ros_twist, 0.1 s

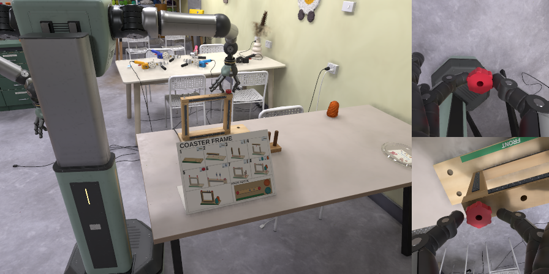R 388 -677 1043, -1 1 -100, -1 100 1, 43, tips 0 -31 145, 23 98 133, 0 29 146, -23 98 133. L 304 296 886, 21 -2 -98, 70 -70 16, 25, tips 0 23 144, 23 -78 145, 0 -20 146, -23 -78 145. Base. Camera -1122 -410 1594, 87 -8 -49, -9 -100 1

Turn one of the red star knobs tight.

right_twist: {linear: {x: -0.002, y: -0.006, z: 0.000}, angular: {x: 0.01, y: 0.00, z: 2.09}}
right_gripper: {position: 0.044}
right_thumb: {thumb_x: 0.000, thumb_y: 0.000, thumb_z: 0.000}
right_index: {index_x: 0.000, index_y: 0.000, index_z: 0.000}
right_middle: {middle_x: 0.000, middle_y: 0.000, middle_z: 0.000}
right_ring: {ring_x: 0.000, ring_y: 0.000, ring_z: 0.000}
left_twist: {linear: {x: 0.000, y: 0.000, z: 0.000}, angular: {x: 0.00, y: 0.00, z: 0.00}}
left_gripper: {position: 0.011}
left_thumb: {thumb_x: 0.000, thumb_y: 0.000, thumb_z: 0.000}
left_index: {index_x: 0.000, index_y: 0.000, index_z: 0.000}
left_middle: {middle_x: 0.000, middle_y: 0.000, middle_z: 0.000}
left_ring: {ring_x: 0.000, ring_y: 0.000, ring_z: 0.000}
cmd_vel: {linear: {x: 0.000, y: 0.000}, angular: {z: 0.00}}
